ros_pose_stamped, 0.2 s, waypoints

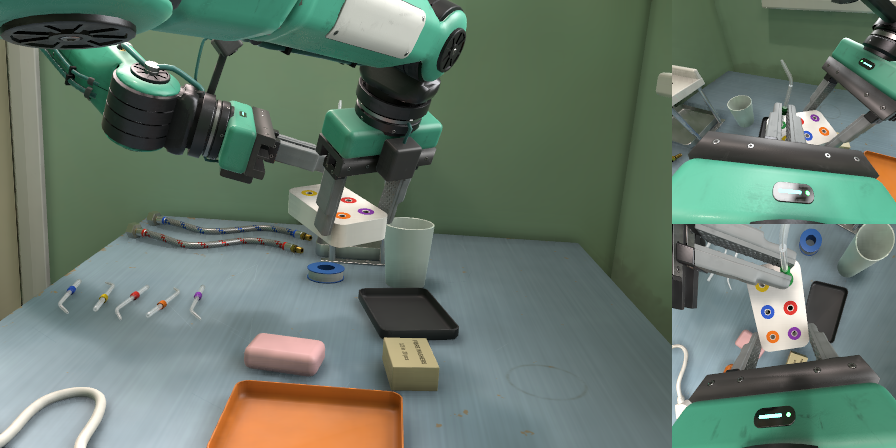R 729 -253 144, 6 43 -90, 100 -1 6, 67. L 736 -184 189, 90 -35 -26, -40 -90 -15, 8. Camera 300 -861 322, 54 81 -24, 84 -54 5
right_pose: {position: {x: 0.7287, y: -0.2526, z: 0.1440}, orientation: {x: -0.688, y: -0.692, z: -0.177, w: 0.132}}
right_gripper: {position: 0.0672}
left_pose: {position: {x: 0.7361, y: -0.1840, z: 0.1886}, orientation: {x: 0.766, y: -0.210, z: 0.604, w: 0.065}}
left_gripper: {position: 0.0076}

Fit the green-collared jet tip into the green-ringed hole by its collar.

right_pose: {position: {x: 0.7285, y: -0.2527, z: 0.1445}, orientation: {x: -0.687, y: -0.692, z: -0.177, w: 0.133}}
right_gripper: {position: 0.0573}
left_pose: {position: {x: 0.7358, y: -0.1837, z: 0.1854}, orientation: {x: 0.766, y: -0.210, z: 0.604, w: 0.064}}
left_gripper: {position: 0.0001}
